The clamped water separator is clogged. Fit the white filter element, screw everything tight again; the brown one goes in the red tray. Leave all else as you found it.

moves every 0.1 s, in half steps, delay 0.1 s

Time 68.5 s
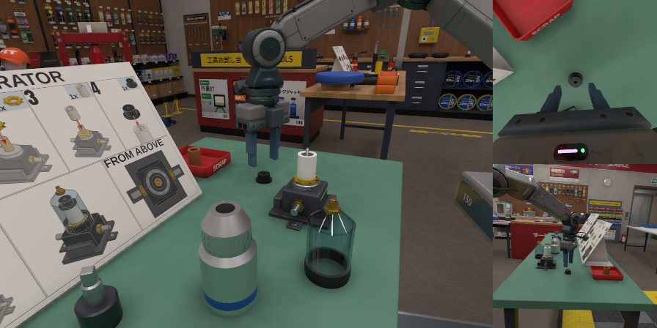C522 R506558396499600499576502565052e587468416

hold
R500500500
hold
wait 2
R500518500500500500496
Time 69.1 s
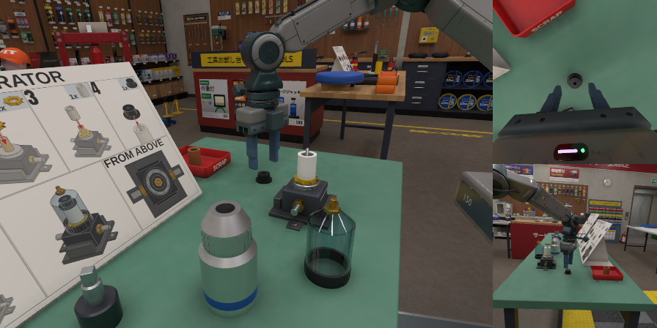C522 R506559396499600499575501566052e587469416

R500538500
R500548500
R500538500500500502500
R500522500
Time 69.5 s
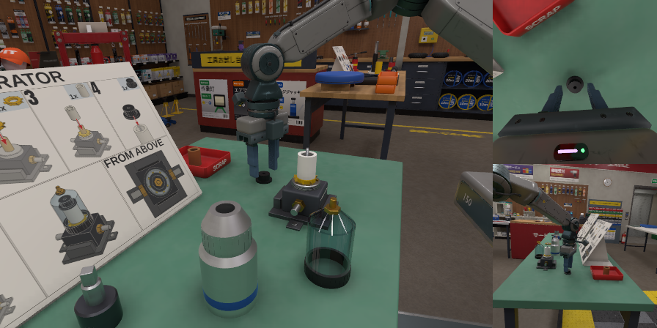C522 R506565396499600499575501566048e585471417

R500508500
hold
R500500500500500500465
hold
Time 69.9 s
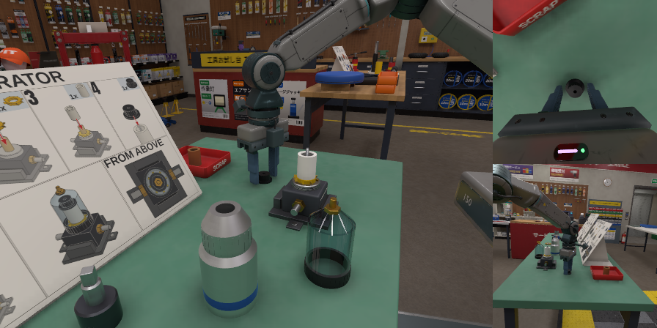C522 R506568396499600499575501566048e584472417

R500500500
hold
hold
hold
R500478500500494500500
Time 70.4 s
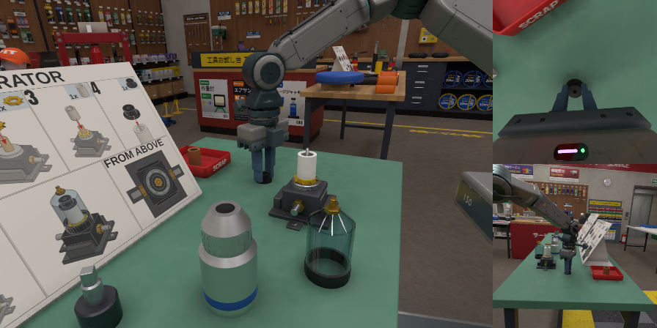C522 R506567396499600499575502566024e584472417

R500454500500486500500
R500418500500466500500
R500398498500446498500
R505384489500430498500
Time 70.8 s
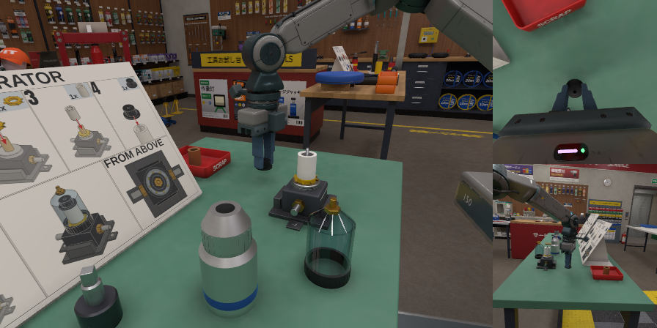C522 R506556396498600499564501577024e587470417

R512388474500422498500e528476498
R527406448500418500500e530476496
R539432422500416500500e525476492
R550460402500420498500e521476489
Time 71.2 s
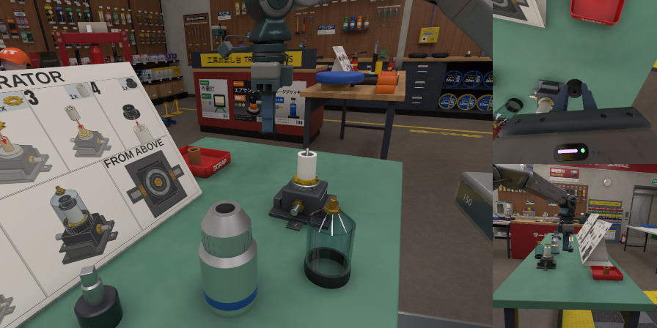C522 R509535389499600499514501599024e593464416

R552480396500428498500e512482488
R550494400500436498500
R544502411500444500500e496504501
R530516441498462500500e484522518
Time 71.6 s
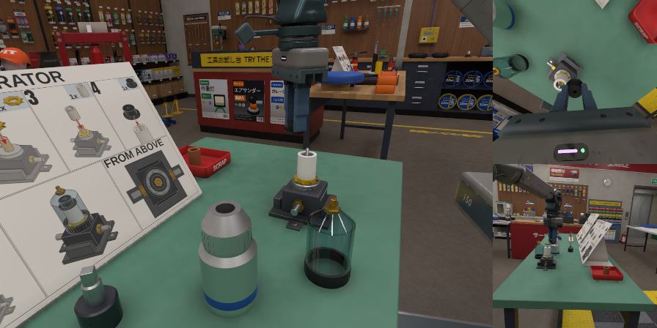C522 R520531368499600500465499594024e596460414

R514530472498478498500e483528523
R505526491e488518512
R501510496e496506503
Re500500502
